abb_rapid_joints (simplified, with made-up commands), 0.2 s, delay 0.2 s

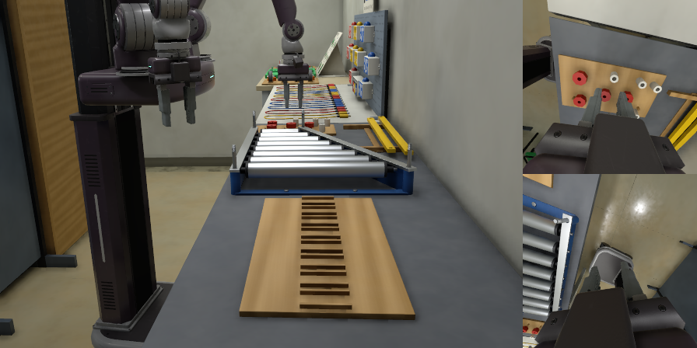R joints 52 -3 37 121 0 25 0, 220 -390 147, 0 0 -100, -79 -61 0, 40. L joints 8 16 35 110 2 18 87, 366 230 84, 0 -1 -100, 99 13 0, 30. Torso joints 707. Base. Camera 598 -1358 325, -20 94 -28, 98 20 -3
T_ROB_R: MoveAbsJ [51.7,-2.6,36.6,120.9,0.4,25.0,0.1], v10, fine, tool0;
T_ROB_R: g_MoveTo 40.0;
T_ROB_L: MoveAbsJ [8.2,16.3,35.4,110.1,2.4,18.4,86.8], v10, fine, tool0;
T_ROB_L: g_MoveTo 30.4;
Set_torso [707.4];
Set_base [0.0,0.0,0.0];

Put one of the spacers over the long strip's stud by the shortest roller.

T_ROB_R: MoveAbsJ [51.7,-2.7,36.6,121.0,0.2,25.0,0.3], v10, fine, tool0;
T_ROB_L: MoveAbsJ [11.3,18.0,35.5,108.5,0.4,18.1,85.5], v80, fine, tool0;
